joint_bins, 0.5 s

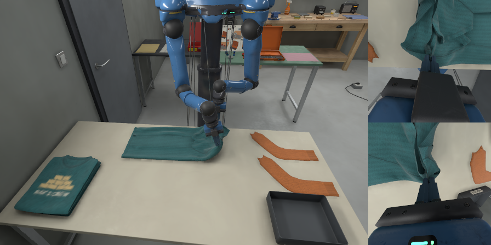R joints -30 14 95 12 -95 25, 476 66 127, 9 29 -95, -14 95 28, 4. L joints -45 -20 132 -8 -103 34, 280 62 128, 20 0 -98, -14 -99 -3, 5. Torso joints 716. Base. Camera 1295 1 907, -78 -11 -62, -12 99 -3

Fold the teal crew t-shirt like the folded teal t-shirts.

139 121 143 138 124 83 17 112 134 130 121 122 103 16 128 128 128 128
